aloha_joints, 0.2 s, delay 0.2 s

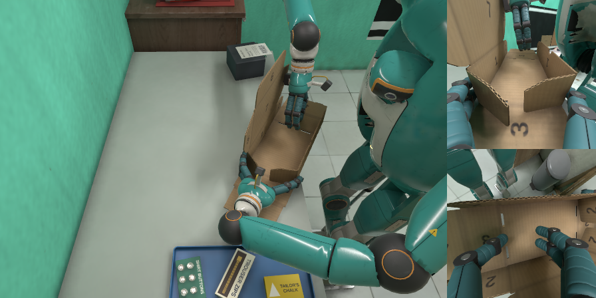R joints 67 57 -75 132 72 -66 28, 286 -78 861, -3 32 -95, 50 82 26, 45, tips 0 -31 145, 12 31 147, -12 30 147. L joints 45 38 -49 66 132 -85 -16, 377 77 831, -45 -85 -26, -88 47 -2, 126, tips 0 79 143, 12 -79 142, -12 -79 143. Torso joints 487. Base. Camera 514 585 1500, -1 -65 -76, -100 2 0
[0.779, 0.669, -0.861, 1.152, 2.303, -1.477, -0.284, 1.00, 0.000, 0.079, 0.143, 0.012, -0.079, 0.142, -0.012, -0.079, 0.143, 1.162, 1.002, -1.305, 2.309, 1.264, -1.148, 0.496, 0.36, 0.000, -0.031, 0.145, 0.012, 0.031, 0.147, -0.012, 0.030, 0.147, 0.487, 0.000, 0.000, 0.000]

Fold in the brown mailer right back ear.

[0.832, 0.637, -0.879, 1.036, 2.296, -1.581, -0.330, 1.00, 0.000, 0.066, 0.148, 0.012, -0.069, 0.146, -0.012, -0.066, 0.148, 0.874, 1.351, -1.223, 2.430, 1.350, -0.695, 0.490, 0.36, 0.000, -0.031, 0.146, 0.012, 0.031, 0.147, -0.012, 0.030, 0.147, 0.486, 0.000, 0.000, 0.000]
